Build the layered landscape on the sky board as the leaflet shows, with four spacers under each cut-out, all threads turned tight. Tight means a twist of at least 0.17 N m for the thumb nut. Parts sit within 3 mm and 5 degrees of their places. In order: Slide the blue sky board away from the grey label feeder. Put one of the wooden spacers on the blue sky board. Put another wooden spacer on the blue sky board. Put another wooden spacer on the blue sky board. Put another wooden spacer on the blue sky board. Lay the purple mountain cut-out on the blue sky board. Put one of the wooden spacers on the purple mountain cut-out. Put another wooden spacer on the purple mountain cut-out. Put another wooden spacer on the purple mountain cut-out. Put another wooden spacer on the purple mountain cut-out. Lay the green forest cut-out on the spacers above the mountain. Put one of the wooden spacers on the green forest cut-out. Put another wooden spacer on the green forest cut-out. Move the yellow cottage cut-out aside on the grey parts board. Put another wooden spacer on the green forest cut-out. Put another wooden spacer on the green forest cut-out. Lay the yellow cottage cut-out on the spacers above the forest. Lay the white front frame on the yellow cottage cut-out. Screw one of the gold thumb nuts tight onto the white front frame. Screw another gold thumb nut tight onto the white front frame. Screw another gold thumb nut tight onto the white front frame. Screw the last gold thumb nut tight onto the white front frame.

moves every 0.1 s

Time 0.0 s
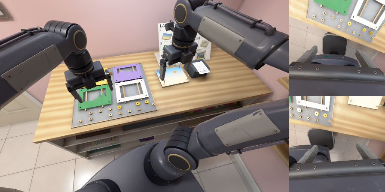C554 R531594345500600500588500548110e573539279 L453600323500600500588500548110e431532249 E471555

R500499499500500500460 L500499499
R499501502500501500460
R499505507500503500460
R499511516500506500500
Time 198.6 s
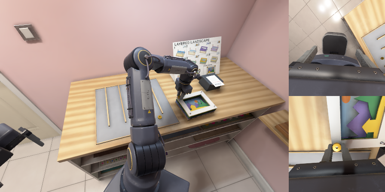C547 R559656389500600500523500403023e494568355 L409602278500600500544500590110e434534204 E436548

R500501499500554500500e489515509
R500500499500553500500
R500500499500554500500
R500500499500553500500e491517508
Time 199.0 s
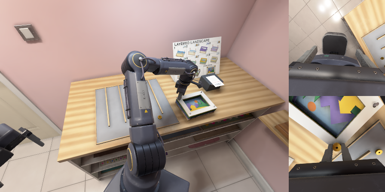C547 R558656389500600500447500415023e491573358 L409603278500600500544500590110e434534204 E436548

R500500499500553500500
R500500499500554500500
R500500499500553500500e494516506
R500500499500552500500
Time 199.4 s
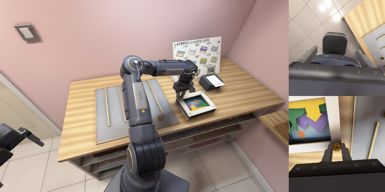C547 R558656389500600500402500480023e487579361 L409602278500600500544500590110e434534204 E436548

R500500499500553500500
R500500499500553500500e496515506
R500500499500550500510
R500500499500530500500
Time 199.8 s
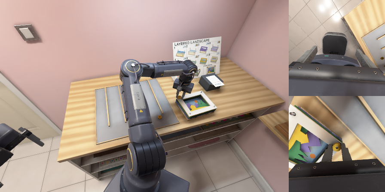C547 R558656389500600500414500551023e485585363 L409603278500600500544500590110e434534204 E436548

hold
R500500499500501500500
R501499499500496500500
R501499499500477500500e502497499
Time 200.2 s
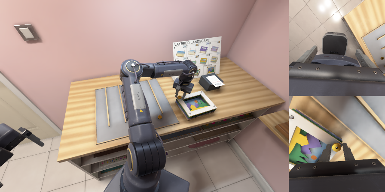C547 R558656389500600500412500548033e485585363 L409603278500600500544500590110e434534204 E436548

R501499499500457500500
R500499499500447500500e504488496
R500499499500445500500
R500499498500445500500e505488496
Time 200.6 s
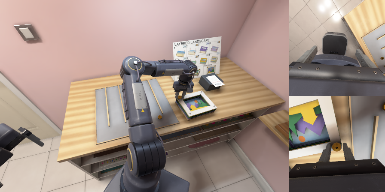C547 R558657389500600500404500472033e487581362 L409602278500600500544500590110e434534204 E436548

R501499498500445500500
R501499499500446500500
R500499499500446500500e507487494
R500498499500445500500
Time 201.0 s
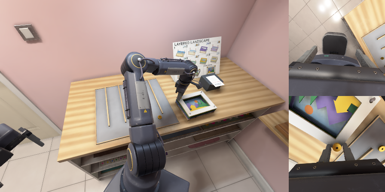C547 R558657389500600500456500410033e490574359 L409603278500600500544500590110e434534204 E436548

R500499499500446500500e508488494
R501499499500447501500
R501499499500445500500
R500498499500444500500e509487493
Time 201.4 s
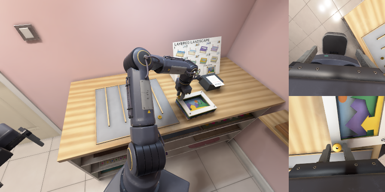C547 R558656389500600500535500406033e494568356 L409602278500600500544500590110e434534204 E436548

R500499498500446500500
R500499499500446500500
R500499499500445500500e511490493
R500499499500446500500
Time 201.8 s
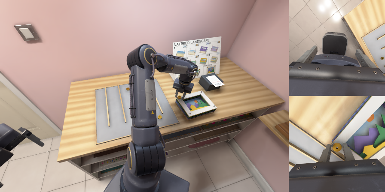C547 R558657389500600500593500462033e498563352 L409603278500600500544500590110e434534204 E436548

R501499498500445500500
R501499498500446500500
R501499499500446500500e510493494
R500499499500447500500
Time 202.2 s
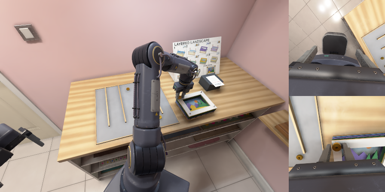C547 R558657389500600500591500542033e504559349 L409603278500600500544500590110e434534204 E436548

R500499499500446500500
R501498499500445500500
R500498499500445500500
R500499499500445500500e508496494
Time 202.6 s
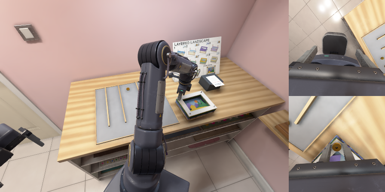C547 R558656389500600499531501595033e509556345 L409603278500600500544500590110e434534204 E436548

R500499499500445500500
R500499499500445500500
R501499499500450501500
R501499499501470501500
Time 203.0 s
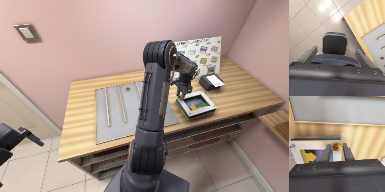C547 R559656389500600499457501590033e513554343 L409602278500600500544500590110e434534204 E436548

R500499499501490500500
hold
R500499499500500500467
hold
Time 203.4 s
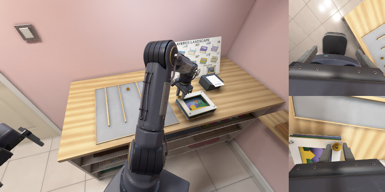C547 R558656389500600500453500588033e513553342 L409602278500600500544500590110e434534204 E436548

hold
hold
hold
hold
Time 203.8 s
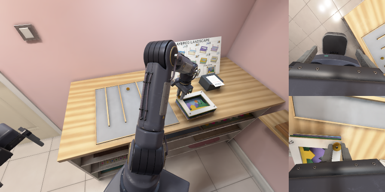C547 R559656389500600500453500588023e513553342 L409602278500600500544500590110e434534204 E436548

hold
hold
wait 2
R500500499500523500500
R500500499500546500500e490505508
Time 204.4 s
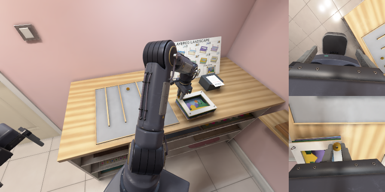C547 R558656389500600500475500597023e513554343 L409602278500600500544500590110e434534204 E436548

R500500499500553500500
R500500499500554500500
R500500499500554500500
R500500499500554500500
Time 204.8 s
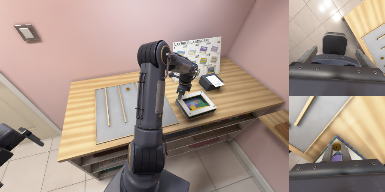C547 R558656389500600500554500584023e508556346 L409603278500600500544500590110e434534204 E436548

R500500499500555500500e487509509
R500500499500555500500
R500500499500555500500
R500500499500554500500
